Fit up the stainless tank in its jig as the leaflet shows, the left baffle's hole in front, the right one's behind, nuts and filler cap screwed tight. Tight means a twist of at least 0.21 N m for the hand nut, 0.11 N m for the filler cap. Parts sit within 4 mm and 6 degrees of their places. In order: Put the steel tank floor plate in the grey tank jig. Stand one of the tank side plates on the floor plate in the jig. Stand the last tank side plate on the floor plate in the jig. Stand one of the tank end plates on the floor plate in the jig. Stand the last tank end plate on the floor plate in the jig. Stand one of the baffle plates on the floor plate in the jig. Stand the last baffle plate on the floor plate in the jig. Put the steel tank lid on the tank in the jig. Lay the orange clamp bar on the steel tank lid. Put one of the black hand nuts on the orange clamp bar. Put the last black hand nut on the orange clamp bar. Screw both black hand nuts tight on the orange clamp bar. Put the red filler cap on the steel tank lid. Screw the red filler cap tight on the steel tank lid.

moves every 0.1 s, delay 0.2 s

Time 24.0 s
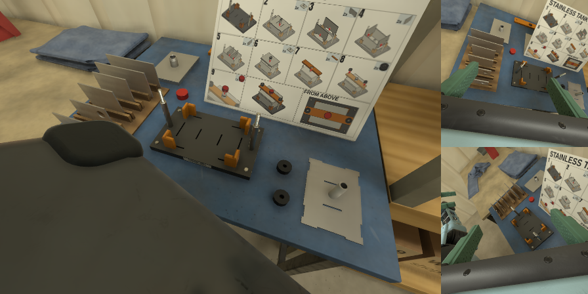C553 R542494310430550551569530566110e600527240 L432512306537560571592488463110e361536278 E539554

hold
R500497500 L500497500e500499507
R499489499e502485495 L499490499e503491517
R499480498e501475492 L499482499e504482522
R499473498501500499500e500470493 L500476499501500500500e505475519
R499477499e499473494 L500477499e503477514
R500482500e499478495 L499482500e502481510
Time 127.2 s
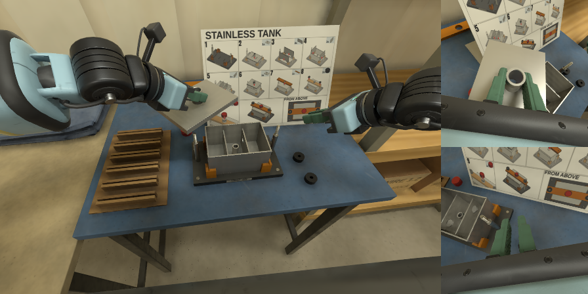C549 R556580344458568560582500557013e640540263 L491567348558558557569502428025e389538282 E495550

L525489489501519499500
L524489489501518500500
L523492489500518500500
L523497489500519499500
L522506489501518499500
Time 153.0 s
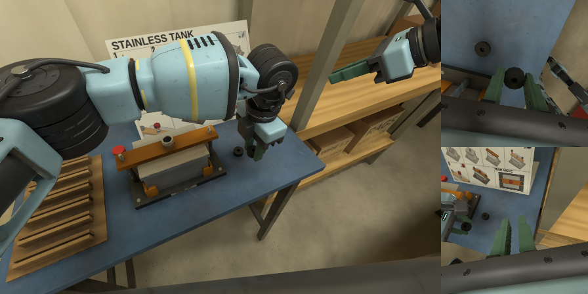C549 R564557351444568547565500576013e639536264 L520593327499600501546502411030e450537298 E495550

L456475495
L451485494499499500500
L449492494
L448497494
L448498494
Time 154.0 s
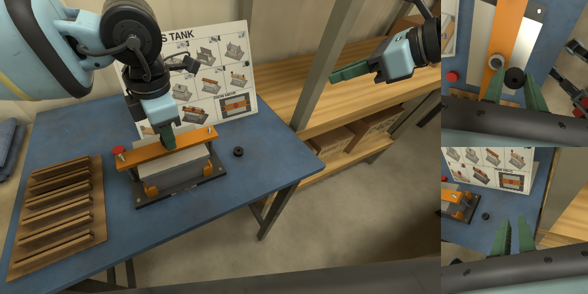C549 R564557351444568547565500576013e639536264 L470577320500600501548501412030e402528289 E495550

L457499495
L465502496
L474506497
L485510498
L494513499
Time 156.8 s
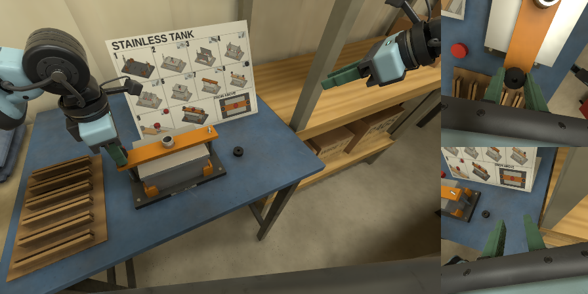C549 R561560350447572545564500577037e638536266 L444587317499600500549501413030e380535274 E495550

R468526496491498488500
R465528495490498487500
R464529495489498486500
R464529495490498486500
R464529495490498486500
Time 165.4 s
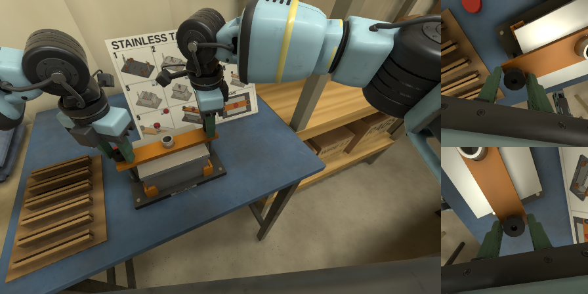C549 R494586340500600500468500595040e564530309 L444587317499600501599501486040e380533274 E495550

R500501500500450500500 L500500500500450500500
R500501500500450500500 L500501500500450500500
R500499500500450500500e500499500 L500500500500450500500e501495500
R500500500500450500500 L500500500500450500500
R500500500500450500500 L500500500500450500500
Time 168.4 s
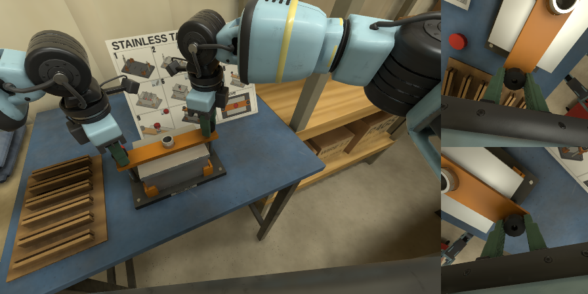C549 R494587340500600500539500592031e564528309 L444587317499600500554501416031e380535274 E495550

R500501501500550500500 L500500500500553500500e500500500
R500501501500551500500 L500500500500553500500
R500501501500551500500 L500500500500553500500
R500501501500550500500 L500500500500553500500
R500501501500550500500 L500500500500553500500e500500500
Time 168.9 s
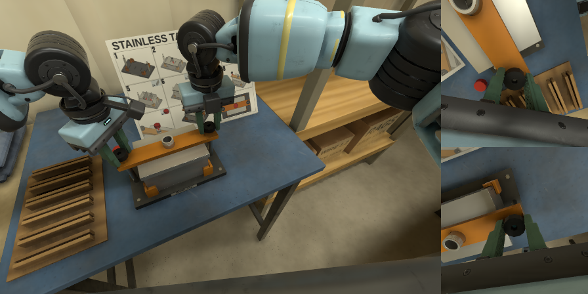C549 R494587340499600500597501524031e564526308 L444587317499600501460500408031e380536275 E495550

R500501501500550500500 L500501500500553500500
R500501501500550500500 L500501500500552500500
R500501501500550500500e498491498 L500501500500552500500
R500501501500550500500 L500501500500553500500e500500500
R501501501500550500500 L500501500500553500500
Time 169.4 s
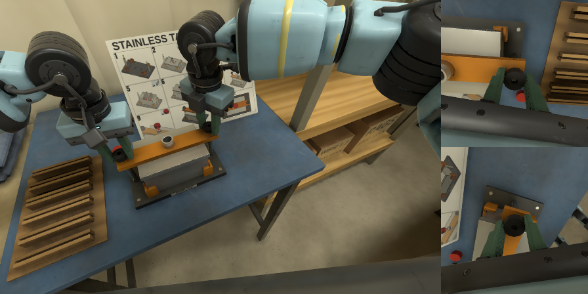C549 R494587340499600500576500436031e563524308 L444588317499600501401499483031e380537275 E495550

R501501501500550500500 L500501500500553500500
R501501501500542500500 L500501500500545500500
R501501501500523500500 L499501500500525500500
hold
R501501501500501500500
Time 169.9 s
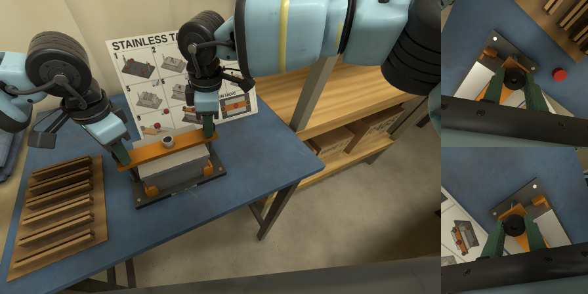C549 R494587340499600500498500400031e562519307 L444588317499600501428499570031e380538275 E495550

hold
R500500500
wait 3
R500500500500500500514 L500500500500499500515
R500500500500500500509 L500500500500499500509
L500500500500500500500
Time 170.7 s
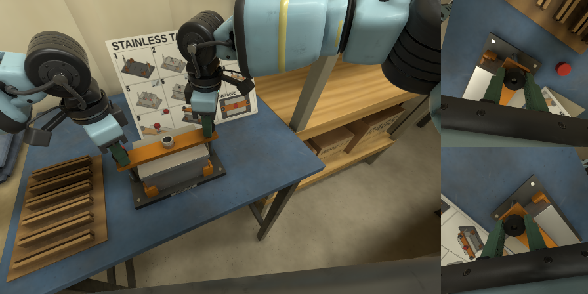C549 R493587340499600500491500400031e562519306 L444588317499600500434499575031e380538275 E495550

hold
R500500500500495500500 L500500500500495500500
R500500500500475500500 L500500500500475500500
R501501501500456500500 L500500500500456500500
R501501501500448500500 L500500500500448500500
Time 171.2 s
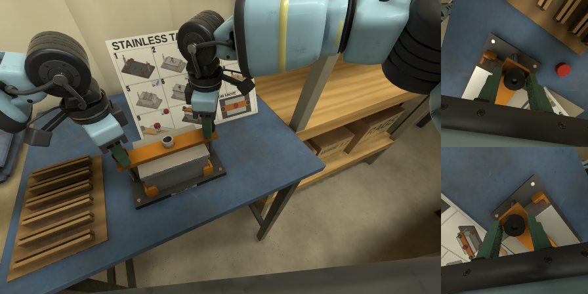C549 R493587340499600500494500400040e562519306 L444588317499600500431499573040e380538275 E495550

R500501500500447500500 L500501500500447500500e499497499
R499500500500446500500 L500500500500446500500
R500500499500446500500 L500500500500446500500
R500500500500446500500 L500500500500446500500
R500500500500446500500 L500500500500447500500e499497499
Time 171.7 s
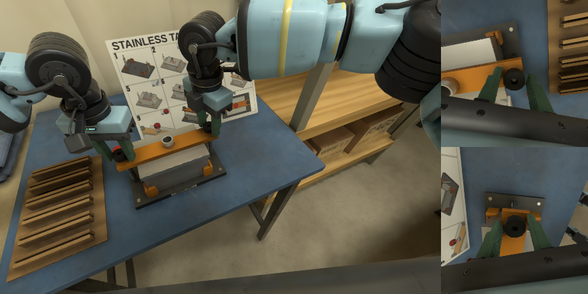C549 R494587340499600499576500435040e563523308 L444588317499600500401499489040e380538275 E495550

R500500500501446500500 L500500500500446500500
R500500500500447500500 L500500500500446500500
R500501500500447500500e499503501 L500500500500447500500
R499500500500446500500 L500500501500446500500
R500499500500446500500 L500500501500446500500e499497499
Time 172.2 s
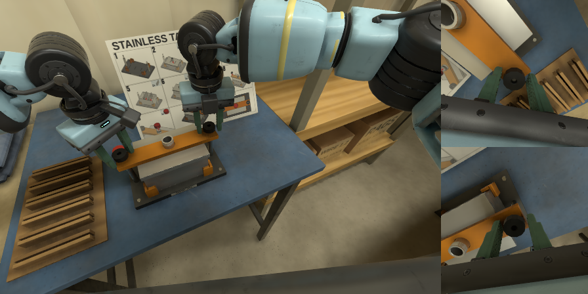C549 R494587340500600500596500529040e564527308 L444588317499600500456500410040e380537275 E495550

R500500500500446500500 L500500500500446500500
R500500500500447500500 L500500500500447500500
R500501500500446500500 L500500500500446500500e499497499
R500501500500446500500 L500500500500446500500
R500500500500446500500 L500500500500446500500
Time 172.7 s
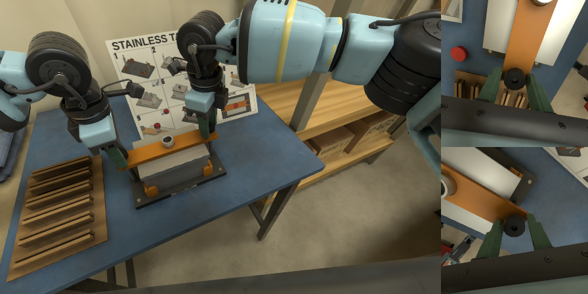C549 R494587340500600500526500597040e564529309 L444588317499600500553501415040e380537275 E495550

R500499500500447500500 L500500500500447500500
R500500500500447500500 L500500500500446500500e501495500
R500500500500446500500 L500500500500446500500
R500500500500446500500 L501499500500447500500
R500501500500446500500 L500501499500447500500
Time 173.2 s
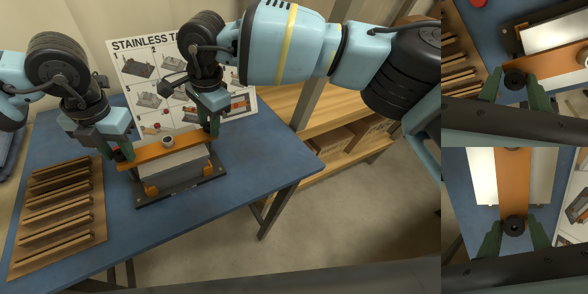C549 R494587340500600500433499574040e564532309 L444588317499600500600501499040e380535274 E495550

R500500500500446500500 L500500500500446500500
R500500500500446499500e499499500 L500500500500446500500e501496500
R500500500500452499500 L500500500499451500500
R500500500500471500500 L500500500499470500500
R500500500500490500500 L500500500500490500500
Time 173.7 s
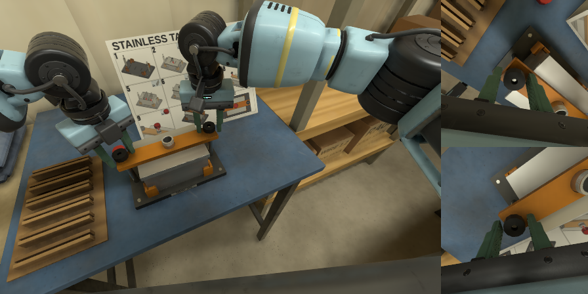C549 R494587340499600500402499482040e565533309 L444588317499600501555500584040e380534274 E495550

hold
R500500500500500500460 L500500500500500500460
hold
hold
hold
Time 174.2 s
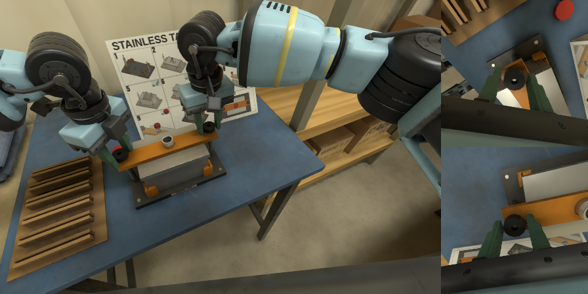C549 R494587340499600500410500457031e565533309 L444588317499600501530500595034e380534274 E495550

R500500500500505500500 L500500500500506500500
R500500500500525500500 L500500500500525500500
R500500500500545500500 L500500500500544500500
R500500500500553500500 L500500500500552500500e500500500
R500500500500554500500 L500500500500554500500
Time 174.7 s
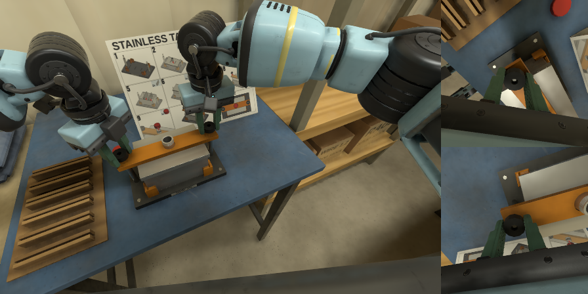C549 R494587340499600500404500472030e564533309 L444588317499600500545500589030e380534274 E495550

R500500500500554500500 L500500500500554500500
R500500500500554500500 L500500500500553500500
R500501500500554500500e500494499 L500500500500554500500e500500500
R500501500500554500500 L500500500500554500500
R500501500500554500500 L500500500500554500500
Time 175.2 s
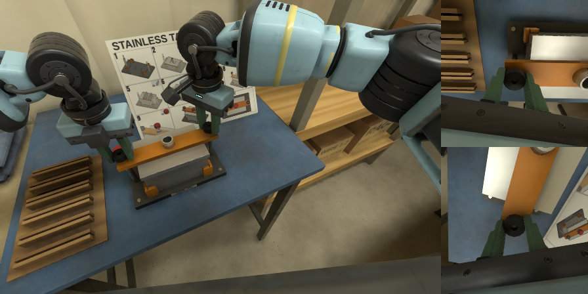C549 R494587340500600500425500566030e564532309 L444588317499600500599501511030e380536275 E495550

R500501500500554500500 L500500500500554500500
R500501500500554500500 L500500500500554499500e499500499
R500501501500554500500 L500500500500553499500
R499501501500554500500 L500500500500553500500
R500501501500555500500 L500500500500554500500
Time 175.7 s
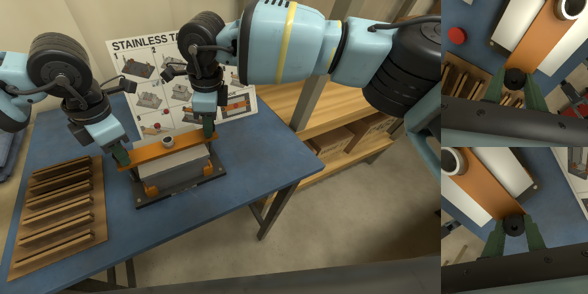C549 R494587340500600500516500599030e564530309 L444588317499600500562501422030e380536275 E495550

R500501501500555500500e499492499 L500500500500554500500e500500500
R500501501500554500500 L500500500500554500500
R500501501500554500500 L499500500500554500500
R500501501500554500500 L499500500500554500500
R500501501500554500500 L499500500500554500500e500500500
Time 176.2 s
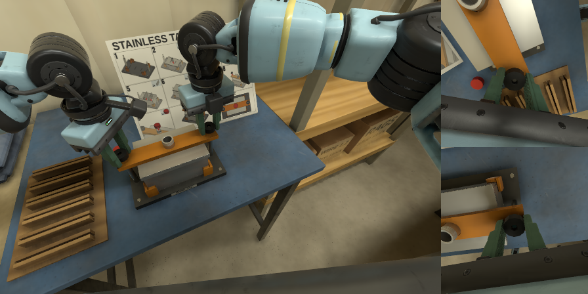C549 R494587340499600499592501539030e564527308 L444588317499600500467500405030e380537275 E495550

R500501501500554500500 L499500500500554500500
R500501501500554499500 L500500500500554500500
R500501501500554499500 L500500500500553500500
R501501501500555500500 L500500500500553500500e500499500
R501501501500555500500e497490498 L500500500500554500500
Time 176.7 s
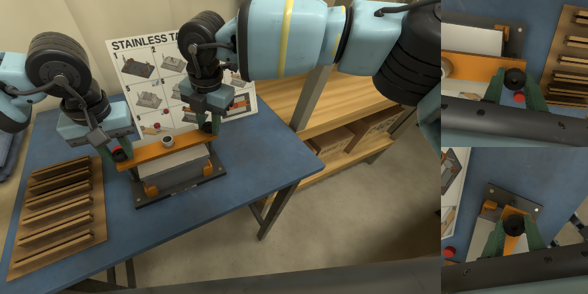C549 R493587340499600499582500442030e563524308 L444588317499600501403499478030e380538275 E495550

R501501501500554499500 L500500500500554500500
R501501501500549499500 L499500500500549500500
R501501501500529500500 L500500500500529500500
R501501501500510500500 L500500500500510500500
hold
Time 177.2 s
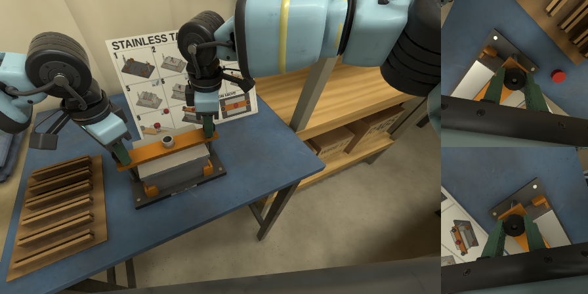C549 R493587340499600500497500400030e562519307 L444588317499600501427499568030e380539275 E495550

hold
R501501501500500500514 L500500500500500500515
R501501501500500500510 L500500500500500500510
hold
hold
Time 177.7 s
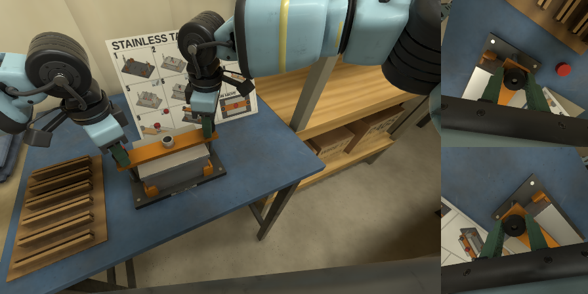C549 R494587340499600500487500401041e562519306 L444588317499600501433499574041e380539275 E495550

R500499499500494500500 L500500500500495500500
R500500499500475500500 L500500500500475500500
R500500500500455500500 L500500500500455500500e499497499
R500500500500446500500 L500500500500447500500
R500500500500445500500 L500500500500445500500
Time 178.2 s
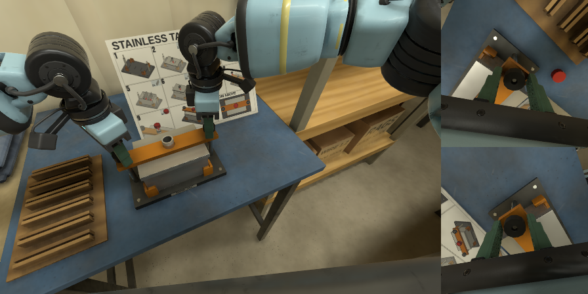C549 R494587340499600500513500401040e563520307 L444588317499600501417499555040e380539275 E495550

R499501500500446500500 L500501500499445500500
R499500500500445500500 L500500500500445500500e499497499
R500500500500445500500 L500500500500445500500
R500500500500445500500 L500500500500445500500
R500500500501445500500 L500501500500445500500
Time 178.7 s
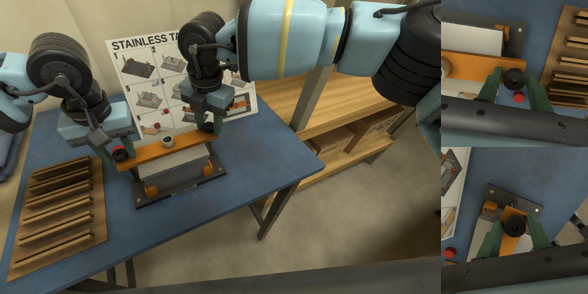C549 R494587340499600499591500460040e563525308 L444588317499600501409499458040e380538275 E495550

R500500500501445500500 L500500500500445500500e499496499
R500500500500445500500 L500500500500445500500
R500500500500445500500e501501500 L500499500500445500500
R500500500500446500500 L500500501500446500500
R500500500500446500500 L500500500500446500500
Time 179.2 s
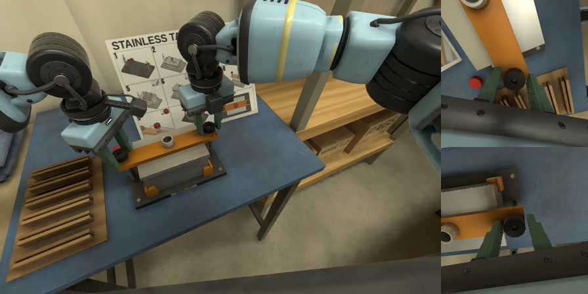C549 R494587340499600500582501558040e564528308 L444588317499600500490500400040e380537275 E495550

R500500500500445500500 L500500500500445500500e499498499
R500500500500445500500 L500500500500445500500
R500500500500445500500 L500500500500445500500
R500500501500445500500 L500500500500445500500e501495500
R500500500500445500500 L500500500500445500500
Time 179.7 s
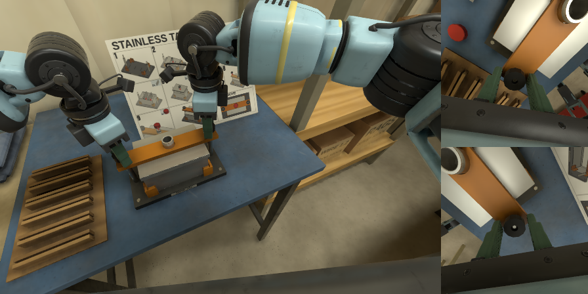C549 R494587340500600500493500600040e564530309 L444588317499600500580501440040e380536274 E495550

R500501500500445500500 L500500500500445500500
R500501500500445500500 L500501500500445500500
R500500500500445500500 L500500500500445500500
R500500500500446500500 L500500500500446500500e502496501
R500500500500446500500 L500500500499446500500
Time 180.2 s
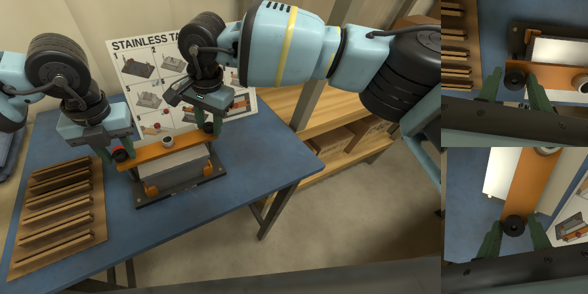C549 R494588340499600500411499545040e565532309 L444588317499600501593500538040e380535274 E495550

R500500500500445500500 L500499500499445500500
R500500500500445499500e498499500 L500500500500445500500
R500500500500445499500 L500500500500445501500
R500499500500450500500 L500500500500450500500e501495500
R500500500500470500500 L500500500500470500500
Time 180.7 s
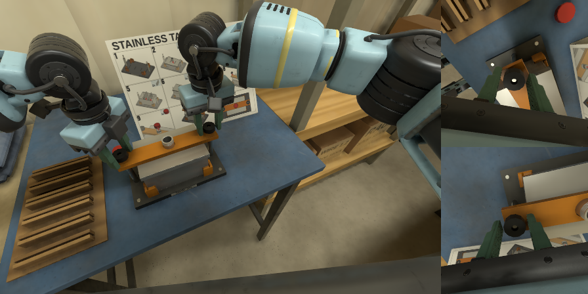C549 R494588340500600500415500448040e564534309 L444588317499600501516499599040e380534274 E495550

R500500500500490500500 L500500500500490500500
hold
R500500500500500500460 L500500500500500500460
hold
hold
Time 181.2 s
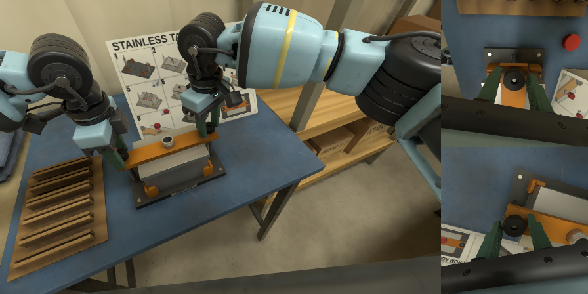C549 R494588340500600500440500420038e564534309 L444588317499600501479499598040e380533274 E495550

hold
R500500500500506500500 L500500500500506500500
R500500500500525500500 L500500500500525500500
R500500500500545500500 L500500500500545500500
R500500500500553500500 L500500500500554500500
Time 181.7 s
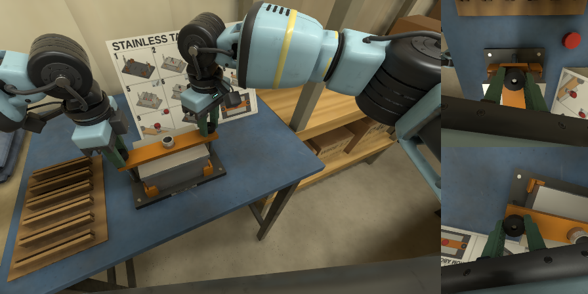C549 R494588340500600500434500425030e564534309 L444589317499600501487499599030e380533274 E495550

R500500500500554500500 L500500500500555500500e501501501
R500500500500555500500 L500500500500555500500
R500500500500555500500 L500500500500554500500
R500500500500555500500e501494499 L500500500500555500500
R500500500500555500500 L500500500500555500500
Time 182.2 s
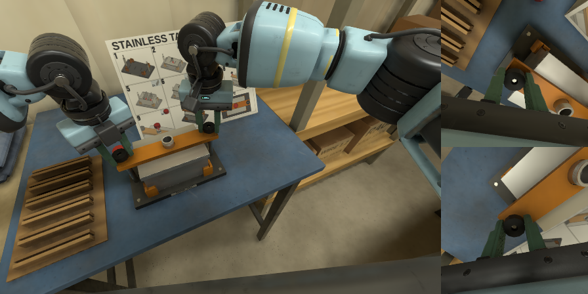C549 R494588340500600500401500514030e564533309 L444588317499600501576500565030e380534274 E495550

R500500500500555500500 L500500500500555500500e500499500
R500500500500555500500 L500500500500555500500
R500500500500555500500 L500500500500555500500
R500500500500555500500 L500500500500555500500
R500500500500555500500 L500500500500555500500e500500500
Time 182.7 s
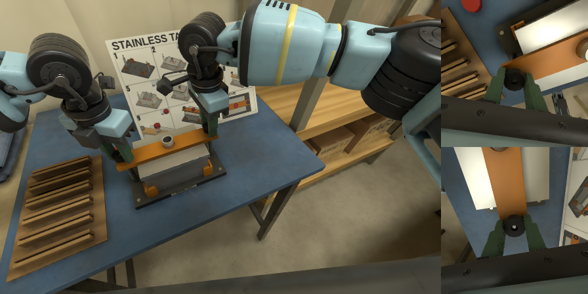C549 R494588340499600500461500592030e564531309 L444588317499600501595501468030e380535274 E495550

R500500500500555500500 L500500500500555500500
R500500501500555500500e498492499 L499500500500555500500
R500500501500555500500 L499500500500555500500
R500500501500555500500 L499500500500555500500
R500500501500555500500 L499500500500555500500e500500500
